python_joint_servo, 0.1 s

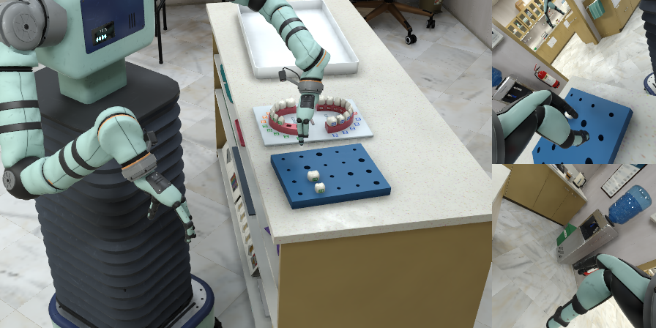R joints 20 23 1 116 57 -116 52, 476 -277 206, -1 0 -100, 100 0 -1, 81, tips 13 -10 103, 18 89 104, 3 90 105. L joints 24 64 -40 98 103 -54 -28, 421 285 93, -1 0 -100, -48 87 1, 15, tips 12 -20 105, 13 -59 105, 5 -37 60. Torso joints 319. Base. Camera 1154 -958 999, -49 66 -57, 81 59 0
right.servo_j([0.350, 0.399, 0.019, 2.022, 0.998, -2.017, 0.910])
right.gripper.move(0.081)
right.move_thumb(0.013, -0.010, 0.103)
right.move_index(0.018, 0.089, 0.104)
right.move_middle(0.003, 0.090, 0.105)
left.servo_j([0.420, 1.122, -0.706, 1.710, 1.790, -0.943, -0.483])
left.gripper.move(0.015)
left.move_thumb(0.012, -0.020, 0.105)
left.move_index(0.013, -0.059, 0.105)
left.move_middle(0.005, -0.037, 0.060)
torso.move(0.319)
base.move(0.000, 0.000, 0.000)

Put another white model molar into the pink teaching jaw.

right.servo_j([0.349, 0.399, 0.019, 2.022, 0.999, -2.016, 0.909])
left.servo_j([0.555, 0.991, -0.776, 1.633, 1.571, -0.917, -0.191])
left.gripper.move(0.016)
left.move_thumb(0.012, -0.019, 0.105)
left.move_middle(0.005, -0.037, 0.061)
